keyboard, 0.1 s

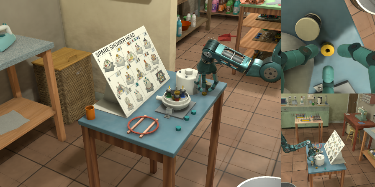R 301 724 1363, 0 100 -1, -1 -1 -100, 34, tips 0 -26 153, 22 13 153, -22 12 152. Base. Camera 766, -1 48 88, 100 2 0

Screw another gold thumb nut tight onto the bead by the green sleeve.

> f4
